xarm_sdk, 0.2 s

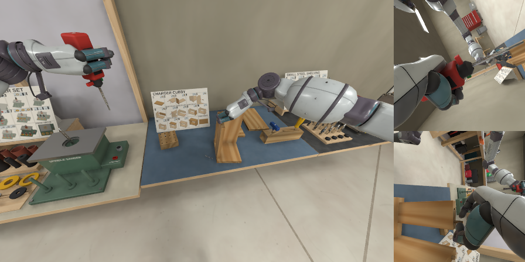R 726 -246 1047, 57 38 -73, -56 83 0, 5, tips 24 40 133, 27 76 135, 9 55 93. L 700 153 1351, 70 -71 -2, 70 70 -11, 0, tips 13 -57 141, 27 -38 131, 8 -44 97. Base. Head -11 41. Camera 203 -16 1443, 74 -14 -66, -19 -98 0
right.set_servo_cartesian([726.3, -246.4, 1047.4, 179.8, 43.1, -146.1])
right.set_gripper_position(38)
right.move_thumb(24.4, 39.6, 133.4)
right.move_index(26.8, 76.0, 135.1)
right.move_middle(8.5, 54.6, 92.6)
left.set_servo_cartesian([700.0, 152.7, 1351.3, -102.1, 83.4, -147.3])
left.set_gripper_position(0)
left.move_thumb(13.3, -56.5, 140.6)
left.move_index(27.4, -38.1, 130.9)
left.move_middle(8.0, -44.0, 97.4)
base.move(0.0, 0.0, 0.0)
head.move(-11.0, 40.9)

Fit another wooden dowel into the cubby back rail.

right.set_servo_cartesian([725.8, -246.4, 1055.7, 179.8, 42.8, -146.6])
right.set_gripper_position(39)
right.move_thumb(24.5, 39.7, 133.4)
right.move_middle(8.5, 54.6, 92.7)
left.set_servo_cartesian([699.6, 152.7, 1351.9, -105.5, 83.4, -150.7])
left.move_thumb(17.4, -74.9, 132.8)
left.move_index(26.8, -34.6, 127.8)
left.move_middle(8.5, -38.5, 92.6)
base.move(0.0, -0.1, 0.0)
